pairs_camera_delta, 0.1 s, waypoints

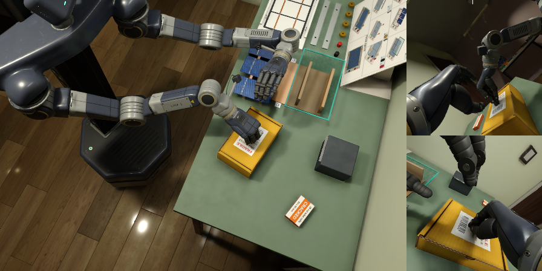R 174 -7 1170, 28 43 86, 77 43 -47, 0, tips 12 44 123, 21 47 124, 4 50 125, -13 51 121, -27 53 109. L 197 -134 1125, -24 95 20, 43 -9 90, 62, tips 15 -8 124, 21 -85 125, 4 -85 125, -13 -86 122, -27 -88 109. Base. Camera 1967, -1 -38 -93

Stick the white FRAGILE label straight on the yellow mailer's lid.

R: position x=-1 y=+6 z=+14 rotation rx=+0.2 ry=+0.0 rz=+0.0 thumb thumb_x=+4 thumb_y=+13 thumb_z=-5 index index_x=-1 index_y=-6 index_z=-3 middle middle_x=+0 middle_y=-4 middle_z=-2 ring ring_x=+0 ring_y=+0 ring_z=+0 little little_x=+0 little_y=+0 little_z=+0 | L: position x=-4 y=-33 z=-12 rotation rx=+0.1 ry=+0.1 rz=+0.1 grip=+1 thumb thumb_x=+0 thumb_y=+0 thumb_z=+0 index index_x=+0 index_y=+0 index_z=+0 middle middle_x=+0 middle_y=+0 middle_z=+0 ring ring_x=+0 ring_y=+0 ring_z=-1 little little_x=-1 little_y=+0 little_z=+1 | base forward=+0 left=+0 turn_left=+0.0
